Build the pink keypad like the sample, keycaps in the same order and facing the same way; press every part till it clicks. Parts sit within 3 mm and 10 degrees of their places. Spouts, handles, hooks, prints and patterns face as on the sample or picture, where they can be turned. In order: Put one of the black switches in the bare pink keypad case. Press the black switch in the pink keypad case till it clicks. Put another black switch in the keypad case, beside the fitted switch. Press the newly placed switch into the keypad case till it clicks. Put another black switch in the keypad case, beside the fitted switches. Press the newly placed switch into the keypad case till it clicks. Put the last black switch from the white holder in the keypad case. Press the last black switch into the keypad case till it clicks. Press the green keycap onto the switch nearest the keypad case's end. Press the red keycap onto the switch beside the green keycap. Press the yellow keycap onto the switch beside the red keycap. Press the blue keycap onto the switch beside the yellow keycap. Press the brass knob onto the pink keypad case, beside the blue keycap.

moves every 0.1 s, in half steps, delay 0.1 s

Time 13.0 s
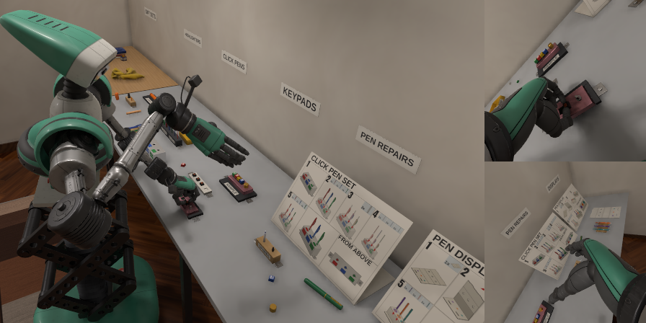C533 R501627471550560563566520428096t515488623i521606624m504606625r487607622l472604602e421630390 L462724520499600505415502448004t518467606i518441608m506455563r490458556l478458551e395696575

hold
Lt499496498i501505497
Lt500499499i501502499
Lt500501500i500499500
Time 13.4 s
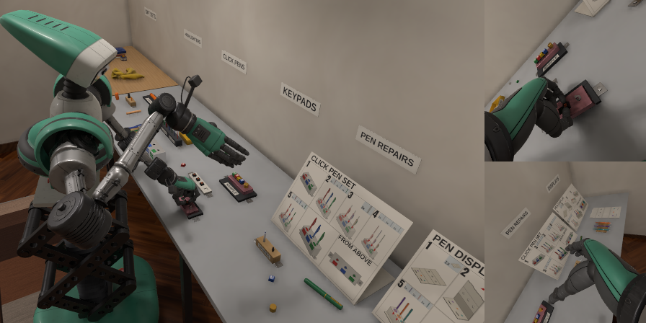C533 R501627471550560563566520428096t515488623i521606624m504606625r487607622l472604602e421630390 L462724520499600505415502448004t517467606i518441608m506455563r490458556l478458551e395696575

Lt500502500
Lt500503500i499498500
Lt500503500i499497500
Li499496500m500500501r500500501
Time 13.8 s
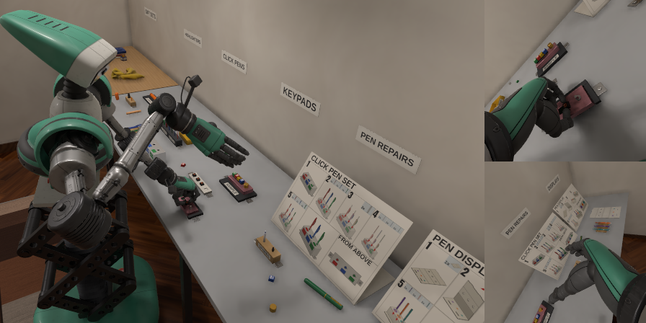C533 R501627471550560563566520428096t515488623i521606624m504606625r487607622l472604602e421630390 L462724520499600505415502448007t517469606i518440608m506455563r490458556l478458551e395696575

Lm500501505r500502503l500501504
Li500498500m500500506r500502506l500501503
L497500499m500500506r500501504l501502506
L497496499m500500506r500500503l501501504
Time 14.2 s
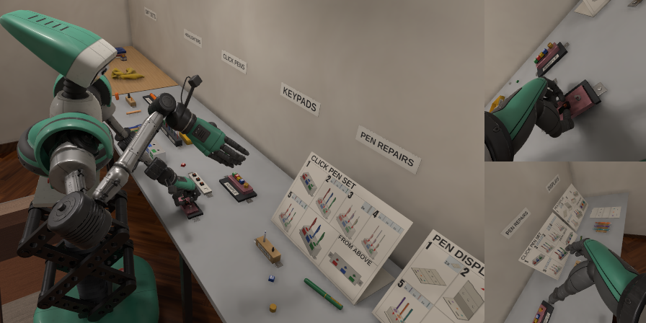C533 R501627471550560563566520428096t515488623i521606624m504606625r487607622l472604602e421630390 L462724520499600505415502448010t517471606i518436608m506456568r490460560l478460554e395696575

L498488496492498502500m500501505r500500502l500500503
L500482496487496504500r500500502l500500502
L498484496r500500502
L497488499496500502500r500500502
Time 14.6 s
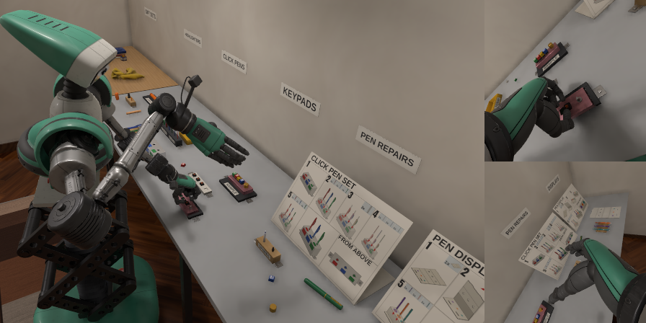C533 R501627471550560563566520428096t515488623i521606624m504606625r487607622l472604602e421630390 L462721519497600500416497447010t518471606i518435608m506457574r490459563l478460558e395696575

Lr500500502l500500501
Lr500500502
hold
hold
L498504501502498499500t500495500i500505500
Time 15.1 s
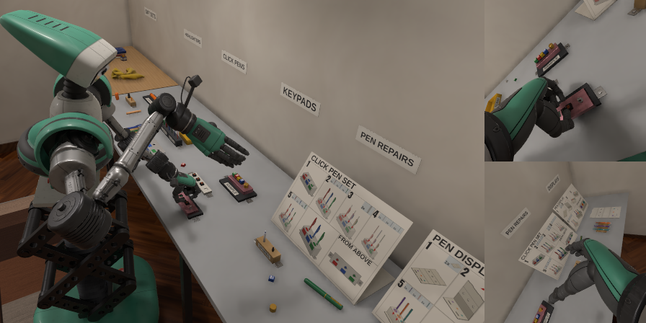C533 R501627471550560563566520428096t515488623i521606624m504606625r487607622l472604602e421630390 L462720519497600499415497447010t518471606i518435608m506457574r490460566l478461560e395696575

L498506501501498497500
Li501505500
L498504501t500498500i501505500
L498508501
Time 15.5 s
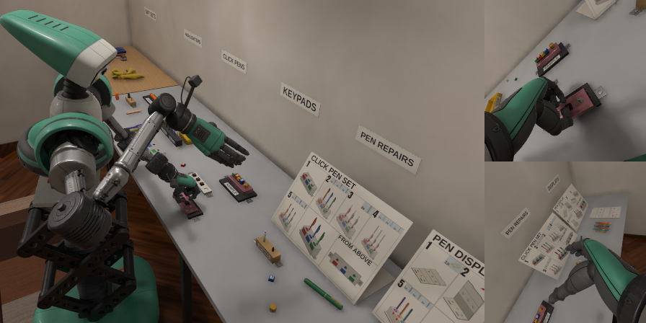C533 R501627471550560563566520428096t515488623i521606624m504606625r487607622l472604602e421630390 L462721519498600499416498446002t518466606i518440608m506457574r490460566l478461560e395696575

L498514501t500499500
L497518499500496500500t500498500
L497520499500490500500t500497500
L496522497500486500500t500500499i500502499
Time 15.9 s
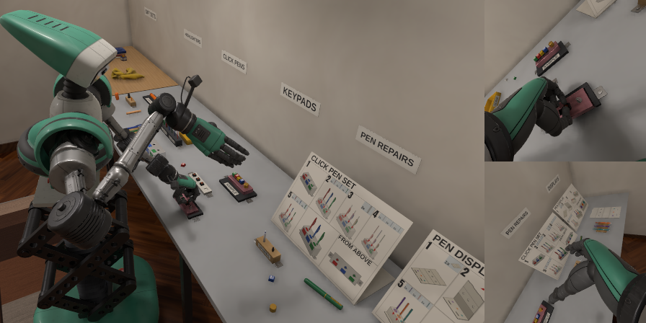C533 R501627471550560563566520428096t515488623i521606624m504606625r487607622l472604602e421630390 L462723520498600499417498444000t517464606i519444607m506457574r490460566l478461560e394696575

L496528497501486502500t501498498i501505498m500500498r500500497l501500498
L497532499501490502500t501496498i501507498m500500497
L496532500t501497500i500505500m500500497r500500497l501500497
Lt501500502i499502502m500500497r500500497e505498502
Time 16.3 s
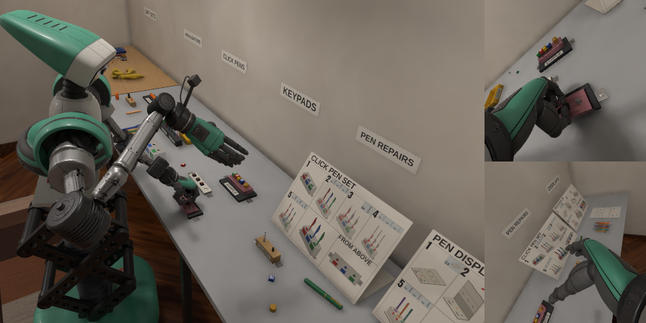C533 R500627471550559563566520428096t515488623i521606624m504606625r487607622l472604602e421630390 L462724520499600498422498438000t516463603i520446604m506457571r490460564l479460558e394697572

L496530500i500502502m500500497r500500497l500500498
hold
hold
L495512498504512505500t502501502i500500502r500499500
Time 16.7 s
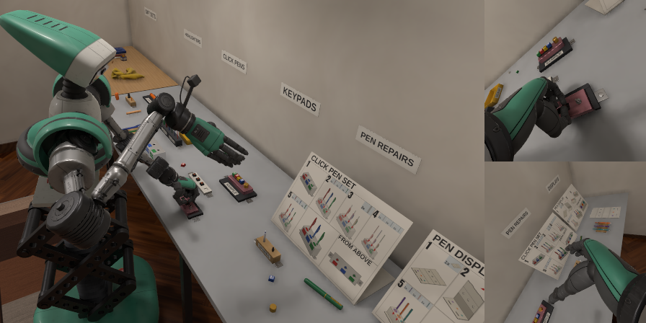C533 R500627471550559563566520428096t515488623i521606624m504606625r487607622l472604602e421631390 L462724520500600498422499437000t516463603i519446604m506457568r490460561l479460555e394697573

L495496498504522505500t501505503i499495503m500500502r500500502l500500501
L495490498t501509503i498489503m500499504r500500504l500500502
L497486499500508500500t500510503i498487503m500499504r500500505
L497478499m500500502r500500502l500500502
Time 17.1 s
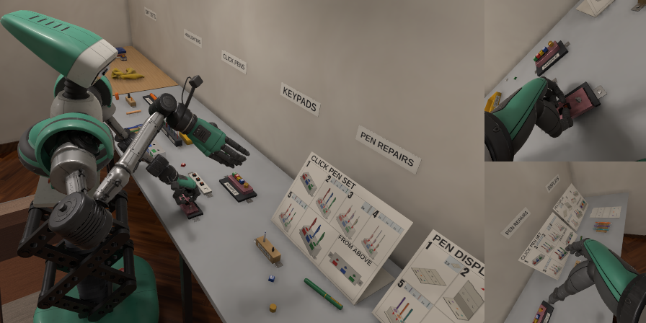C533 R501627471550560563566520428096t515488623i521606624m504606625r487607622l472604602e421631390 L462723520498600500416498445007t517469606i518439607m506456571r490460563l479460557e395696575

L498474501t500503500m500500502r500500502l500500502
L501474511m500500502
L506478526m500500502
L514484551
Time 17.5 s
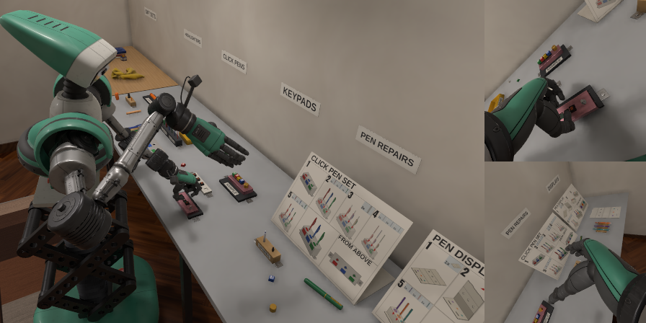C533 R501627470550559563566520428096t515488623i521606624m504606625r487607622l472604602e421631390 L462717521498600500416498446014t518474606i517433608m506456574r490460566l478461559e396695575

L518490574500502500500e498486555
L522498590500504500500e490484570
L525506597500504500500
L526514594500504500500
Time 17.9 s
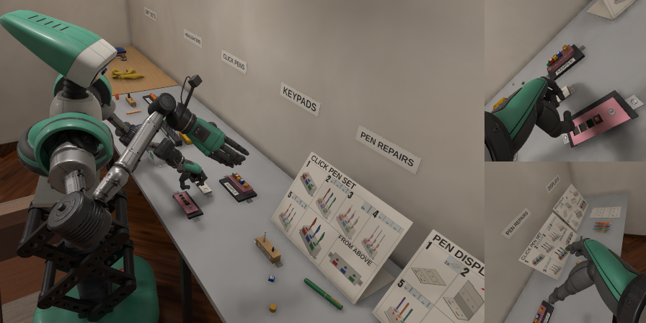C533 R501627471550559563566520428096t515488623i521606624m504606625r487607622l472604602e421630390 L467715537498600499415498448014t518474606i517432608m506456574r490460566l478461559e394693585

L522522585
L514528560500502500500
L509528536
L503520514
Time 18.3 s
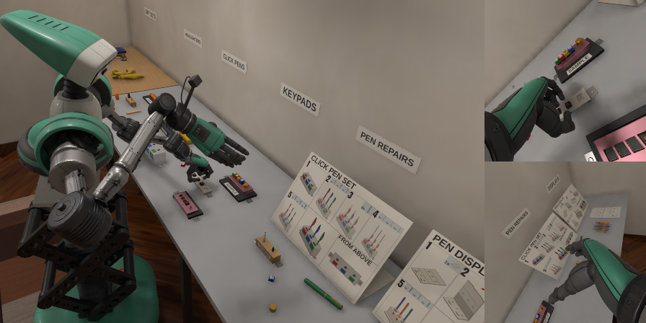C533 R501627471550560563566520428096t515488623i521606624m504606625r487607622l472604602e421630390 L471720552497600499414497449014t518474606i517432608m506456574r490460566l478461559e388691596

L500508504502500499500
L497502499
hold
hold
hold
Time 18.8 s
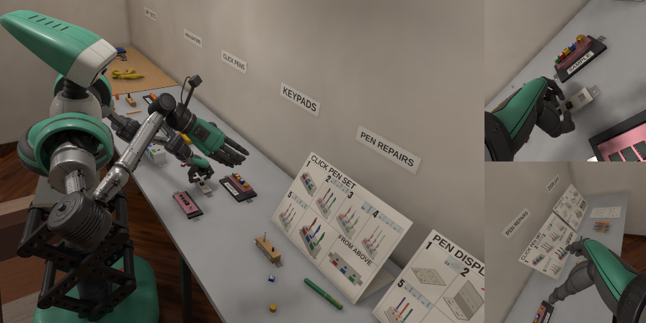C533 R501627471550560563566520428096t515488623i521606624m504606625r487607622l472604602e421631390 L472721553498600500414498449014t518474606i517432608m506456574r490460566l478461559e387691597

L501506502
L503512505
L504518507
L503520505
L501514502
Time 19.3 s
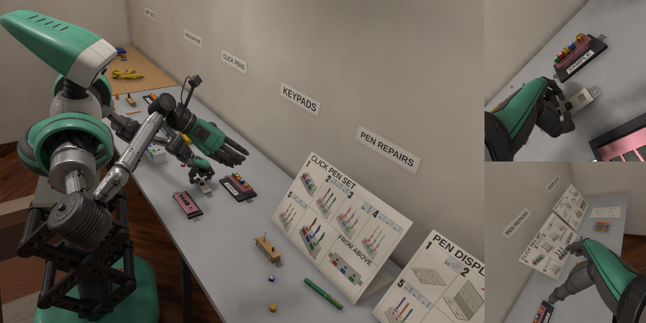C533 R501627471550560563566520428096t515488623i521606624m504606625r487607622l472604602e421631390 L472723554498600500414498449014t518474606i517432608m506456574r490460566l478461559e387691598

hold
L497502499
hold
Lt500497500i500503500
L497508499t500495500i500505500
L497514499i500505500
